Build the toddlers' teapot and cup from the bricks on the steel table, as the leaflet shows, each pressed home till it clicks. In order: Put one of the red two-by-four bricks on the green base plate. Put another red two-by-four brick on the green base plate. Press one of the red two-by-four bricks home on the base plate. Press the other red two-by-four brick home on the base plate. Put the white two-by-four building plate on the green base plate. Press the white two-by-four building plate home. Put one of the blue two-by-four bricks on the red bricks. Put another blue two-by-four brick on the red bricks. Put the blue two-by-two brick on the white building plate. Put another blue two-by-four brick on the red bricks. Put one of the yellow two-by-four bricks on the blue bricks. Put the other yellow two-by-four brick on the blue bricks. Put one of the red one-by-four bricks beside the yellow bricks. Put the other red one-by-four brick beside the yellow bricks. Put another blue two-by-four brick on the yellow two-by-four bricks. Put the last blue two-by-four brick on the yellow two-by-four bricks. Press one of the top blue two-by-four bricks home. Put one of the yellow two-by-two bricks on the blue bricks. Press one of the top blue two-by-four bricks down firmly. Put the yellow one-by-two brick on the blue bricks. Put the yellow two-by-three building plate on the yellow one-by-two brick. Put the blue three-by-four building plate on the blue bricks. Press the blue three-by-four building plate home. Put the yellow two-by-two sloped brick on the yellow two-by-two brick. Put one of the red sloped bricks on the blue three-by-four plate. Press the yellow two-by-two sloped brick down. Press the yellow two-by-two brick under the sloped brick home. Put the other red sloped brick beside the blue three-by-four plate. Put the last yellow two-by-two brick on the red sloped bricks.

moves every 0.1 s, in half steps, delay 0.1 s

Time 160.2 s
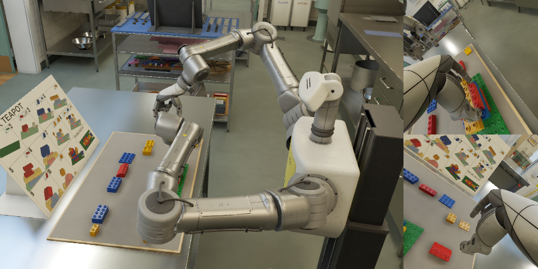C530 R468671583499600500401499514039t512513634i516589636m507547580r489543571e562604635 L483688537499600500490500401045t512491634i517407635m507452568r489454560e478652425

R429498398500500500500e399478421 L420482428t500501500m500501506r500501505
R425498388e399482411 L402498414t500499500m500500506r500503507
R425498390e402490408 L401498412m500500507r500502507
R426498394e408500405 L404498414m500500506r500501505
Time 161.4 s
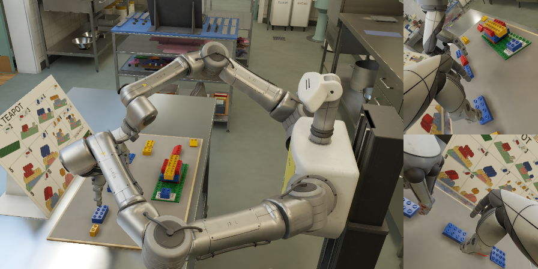C530 R428689524501600500401501514039t512513634i516589636m507547580r489543571e512610583 L427689488500600501488501401046t512492634i517406635m507453580r489457571e484654406

R500540500 L490540492e497516507
R502518501 L500522500
hold
R502500501
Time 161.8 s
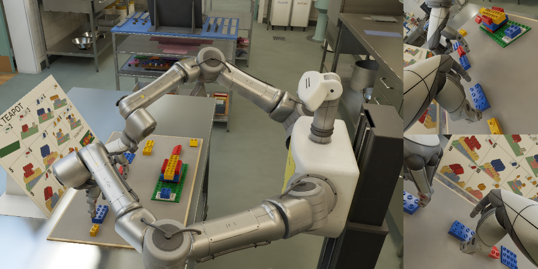C530 R427696524500600500401500514039t512513634i516589636m507547580r489543571e509614581 L424697486500600500488500401046t512492634i517406635m507453580r489457571e484658406

hold
hold
hold
R503498505 L505498503
R504498507 L505496505
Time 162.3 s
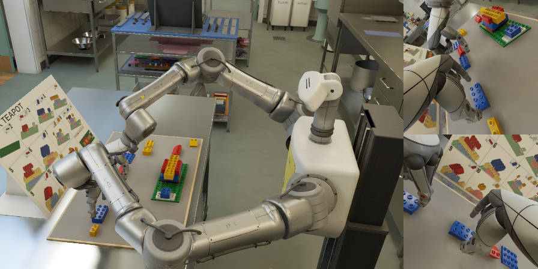C530 R427696524500600500401500514039t512513634i516589636m507547580r489543571e509614581 L424697486500600500488500401046t512492634i517406635m507453580r489457571e484658406

L503496505
hold
hold
R502500501t500501500
